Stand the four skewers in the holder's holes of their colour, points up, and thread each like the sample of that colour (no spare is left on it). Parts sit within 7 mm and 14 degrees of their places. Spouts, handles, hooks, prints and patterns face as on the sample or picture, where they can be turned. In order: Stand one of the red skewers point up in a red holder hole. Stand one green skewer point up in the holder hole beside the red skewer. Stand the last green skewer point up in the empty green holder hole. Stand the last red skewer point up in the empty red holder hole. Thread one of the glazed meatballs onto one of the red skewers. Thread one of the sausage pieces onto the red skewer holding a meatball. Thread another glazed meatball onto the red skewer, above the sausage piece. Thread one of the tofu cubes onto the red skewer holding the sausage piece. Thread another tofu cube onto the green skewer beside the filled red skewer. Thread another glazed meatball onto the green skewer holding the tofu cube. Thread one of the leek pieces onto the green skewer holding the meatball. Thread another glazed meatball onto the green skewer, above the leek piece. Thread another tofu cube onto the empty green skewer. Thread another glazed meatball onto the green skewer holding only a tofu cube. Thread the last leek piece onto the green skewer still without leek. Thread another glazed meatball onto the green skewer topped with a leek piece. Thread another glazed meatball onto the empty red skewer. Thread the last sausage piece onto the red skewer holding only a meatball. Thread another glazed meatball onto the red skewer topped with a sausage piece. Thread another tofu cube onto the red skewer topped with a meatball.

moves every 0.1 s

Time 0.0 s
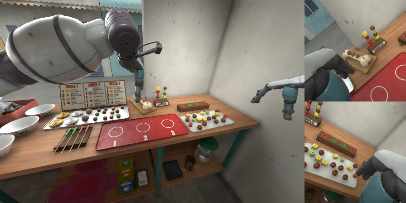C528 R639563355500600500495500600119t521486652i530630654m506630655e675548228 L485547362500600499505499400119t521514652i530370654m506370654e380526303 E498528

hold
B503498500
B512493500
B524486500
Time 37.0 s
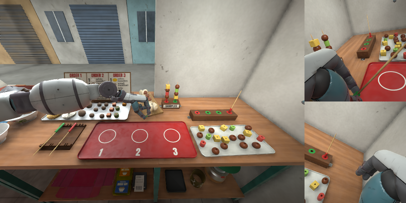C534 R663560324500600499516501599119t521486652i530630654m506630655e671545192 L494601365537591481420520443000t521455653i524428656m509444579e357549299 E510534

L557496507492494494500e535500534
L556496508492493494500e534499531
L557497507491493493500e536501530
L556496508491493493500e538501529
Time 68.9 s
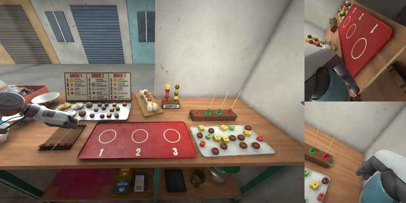C534 R663560324500600500516500599119t521486652i530630654m506630655e671546192 L387612351501593536400504491000t521457653i525428655m509446585e327542227 E510534

L552492507491492493500
L555493507490492492500
L556494506490492491500t502495499i501505498
L555494506490492491500t502494499i501506498m500499499
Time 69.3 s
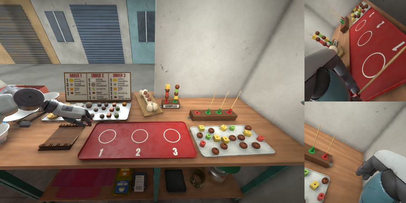C534 R663560324500600499516501599119t521486652i530630654m506630655e671546192 L408609353508597523403513479000t521457653i525429655m509446585e328542238 E510534

L555494505490492491500m500499497
L555494506490492491500t501493498i500507498
L555494506490492491500m500500496
L555494506490492492500
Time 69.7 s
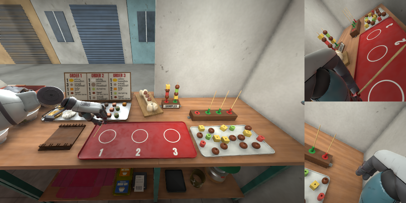C534 R663560324500600499516501599119t521486652i530630654m506630655e671546192 L431607355517598511408520466000t521456653i524429655m509445581e331544251 E510534

L554494506490492492500t502493498m500499497
L554494505490492492500e512500535
L555494506491492491500
L555494506491492491500
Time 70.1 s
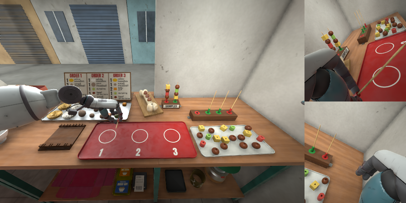C534 R663560324500600499516501599119t521486652i530630654m506630655e671546192 L453604358527596500415524453000t522456653i524429655m509444579e336545266 E510534

L555495505490492491500
L554495505490491492500
L554495505490491492500
L555495505490492491500e522499536
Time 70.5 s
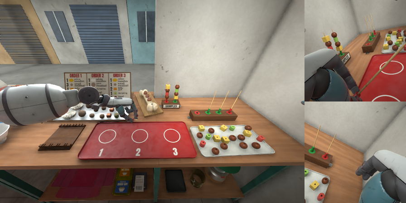C534 R663560324500600499516501599119t521486652i530630654m506630655e671546192 L475602359538592489424524440000t522456653i524429655m509444579e343546280 E510534

L555494506490492491500
L554494506491492492500
L554496505491491492500
L554496505490491491500e527497533
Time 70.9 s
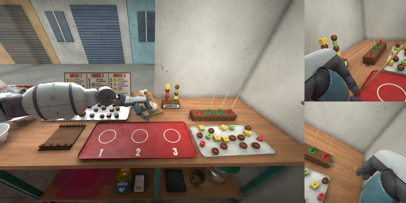C534 R663561324500600499516501599119t521486652i530630654m506630655e671546192 L498600361550585482434523428000t522456653i524429655m509444579e353546295 E510534

L554495505490491491500e531496534
L554495506490492492500e533496534
L554496506491492492500
L554496509491491492500
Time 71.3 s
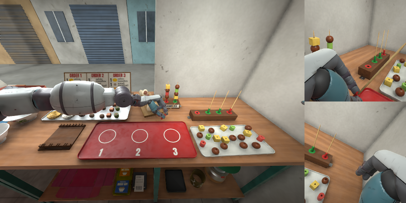C534 R663560324500600499516501599119t521486652i530630654m506630655e671545192 L517598363560577477444520420000t522456653i524429655m509444579e366545309 E510534

L552496513490491492500
L551496518490491491500
L550496522490491491500e539525524
L549497525490491491500e540527522
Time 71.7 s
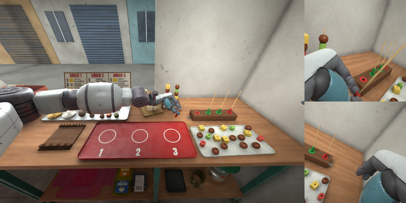C534 R663560324500600499516501599119t521486652i530630654m506630655e671546192 L541595371572565474457512411000t522456653i524429655m509444579e382552320 E510534

L549496526491491492500e542528520
L548498526490491492500e542532517
L549496526490490492500e545532515
L547498525490490492500e546533513
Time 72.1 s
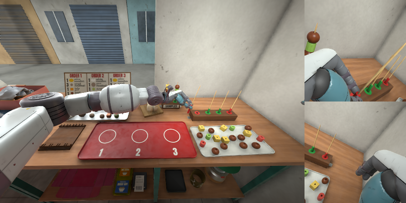C534 R663561324500600499516501599119t521486652i530630654m506630655e671546192 L561594381581552474468503405000t522456653i524429655m509444579e399562328 E510534

L547498524491491492500e546532510
L539504521492492493500e539530506
L529509516495494495500
L516513510497496497500
